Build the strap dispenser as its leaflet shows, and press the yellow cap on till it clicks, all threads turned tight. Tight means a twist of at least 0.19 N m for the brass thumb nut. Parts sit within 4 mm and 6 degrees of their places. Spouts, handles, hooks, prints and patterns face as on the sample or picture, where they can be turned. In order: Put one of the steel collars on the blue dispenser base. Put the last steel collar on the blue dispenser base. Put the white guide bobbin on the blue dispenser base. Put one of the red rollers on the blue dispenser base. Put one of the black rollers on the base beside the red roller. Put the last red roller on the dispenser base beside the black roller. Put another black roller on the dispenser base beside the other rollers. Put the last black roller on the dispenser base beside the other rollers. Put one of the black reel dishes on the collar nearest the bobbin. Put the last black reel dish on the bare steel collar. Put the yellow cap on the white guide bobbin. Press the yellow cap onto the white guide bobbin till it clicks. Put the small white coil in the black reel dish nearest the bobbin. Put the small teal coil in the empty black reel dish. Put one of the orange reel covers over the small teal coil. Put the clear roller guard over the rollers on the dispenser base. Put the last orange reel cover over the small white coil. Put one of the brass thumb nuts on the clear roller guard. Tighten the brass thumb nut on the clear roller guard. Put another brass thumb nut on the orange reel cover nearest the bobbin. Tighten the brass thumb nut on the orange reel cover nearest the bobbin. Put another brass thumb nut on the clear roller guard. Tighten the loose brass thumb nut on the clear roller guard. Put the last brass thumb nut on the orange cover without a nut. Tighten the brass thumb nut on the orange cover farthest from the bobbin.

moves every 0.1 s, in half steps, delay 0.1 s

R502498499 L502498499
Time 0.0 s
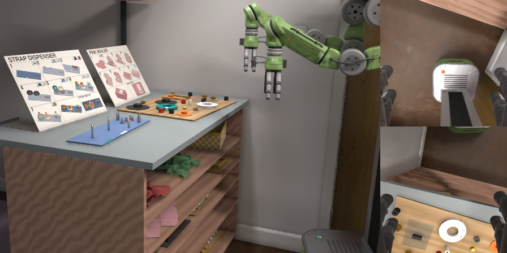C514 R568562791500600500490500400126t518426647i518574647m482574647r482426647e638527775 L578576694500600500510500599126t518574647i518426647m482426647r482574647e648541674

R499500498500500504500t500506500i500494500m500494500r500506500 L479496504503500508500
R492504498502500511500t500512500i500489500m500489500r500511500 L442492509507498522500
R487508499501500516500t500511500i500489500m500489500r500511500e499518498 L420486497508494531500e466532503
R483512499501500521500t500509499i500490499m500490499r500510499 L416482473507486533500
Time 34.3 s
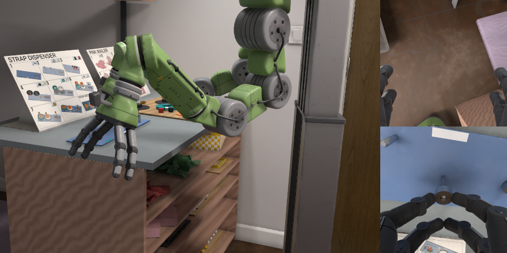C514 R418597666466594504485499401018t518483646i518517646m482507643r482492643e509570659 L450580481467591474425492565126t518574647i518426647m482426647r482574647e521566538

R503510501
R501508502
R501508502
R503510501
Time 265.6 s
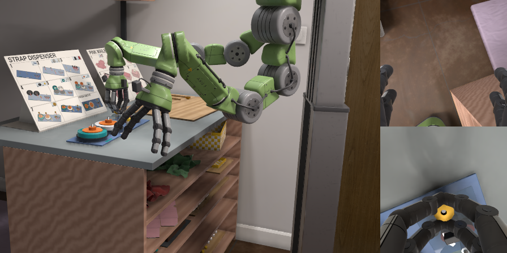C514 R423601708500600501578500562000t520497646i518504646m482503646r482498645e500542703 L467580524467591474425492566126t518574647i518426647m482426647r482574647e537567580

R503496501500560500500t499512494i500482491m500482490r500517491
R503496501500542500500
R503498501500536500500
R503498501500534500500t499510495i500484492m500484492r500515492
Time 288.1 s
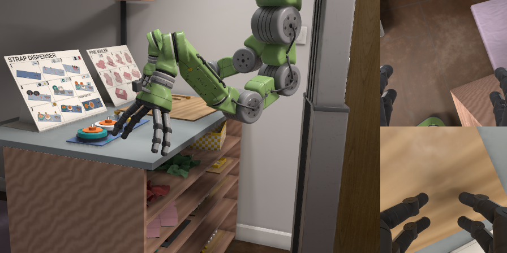C514 R456593774490599513416499446039t518473647i518528647m482527647r482473647e523562730 L467580524467591474425492566126t518574647i518426647m482426647r482574647e537567580

R552500593507488503500
R552500593508490505500
R552500593508490505500
R555500593507488503500
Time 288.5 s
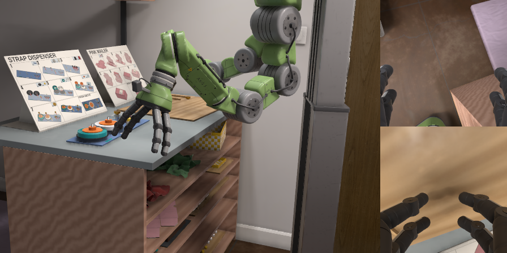C514 R467594795486597517421499439039t518473647i518528647m482527647r482473647e530563738 L467580524467591474425492566126t518574647i518426647m482426647r482574647e537567580

R555500593506488506500
R552500593506490506500
R552500593506490506500
R552500590506488506500
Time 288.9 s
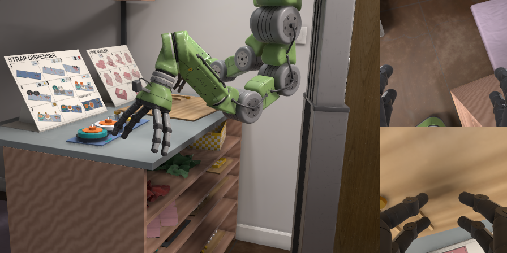C514 R479594816481596519427499432039t518473647i518528647m482527647r482473647e536560748 L467580524467591474425492566126t518574647i518426647m482426647r482574647e537567580

R551500588508488505500
R548500583506490506500
R541504571506492506500
R532510553505494504500
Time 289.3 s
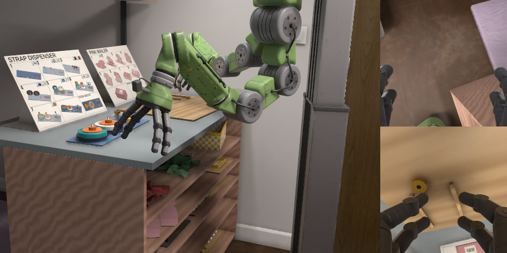C514 R490595835475595521433499426039t518473647i518528647m482527647r482473647e541556757 L467580524467591474425492566126t518574647i518426647m482426647r482574647e537567580

R518516529
R507520507
R501512497
hold
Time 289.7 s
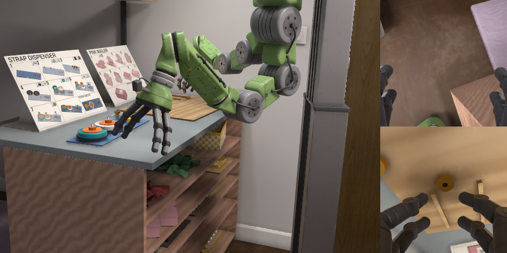C514 R493599841474594522434499425039t518473647i518528647m482527647r482473647e543555759 L467580524467591474425492566126t518574647i518426647m482426647r482574647e537567580

hold
R502498496
R502500496
R501508497
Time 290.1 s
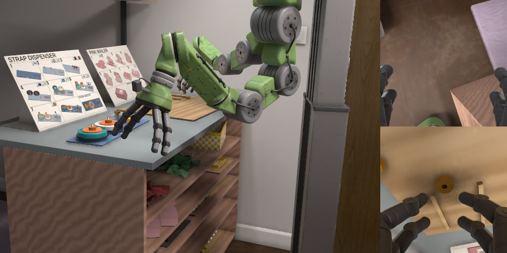C514 R493599840474594522434499425039t518473647i518528647m482527647r482473647e543556759 L467580524467591474425492566126t518574647i518426647m482426647r482574647e537567580

R501516497
R501522497
R501524497t500504500i500496500m500497500r500504500
R501522497t500506500i500494500m500495500r500506500
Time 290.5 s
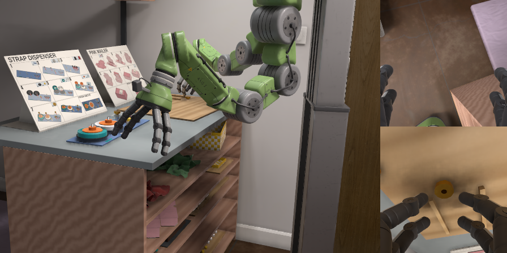C514 R492603840474594522434499425038t518473647i518528647m482527647r482473647e543557758 L467580524467591474425492566126t518574647i518426647m482426647r482574647e537567580

R501516497t500506500m500495500r500506500
R502506499t500505500i500494500m500495500r500506500
Ri500495500m500495500
Rt500507498i500491497m500492498r500509497
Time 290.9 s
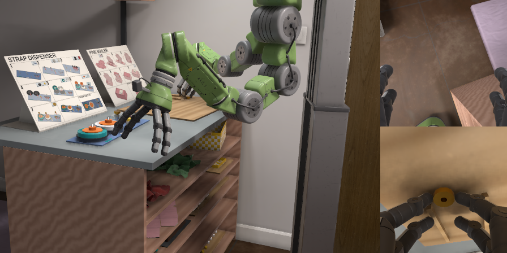C514 R492606840474594522434500425026t518480647i518522647m482521647r482480647e543557758 L467580524467591474425492566126t518574647i518426647m482426647r482574647e537567580

Rt500512495i500482493m500485494r500516493
Rt500517493i500476490m500480491r500521490
Rr500515493
Rt500518493i500476490m500490496r500509496
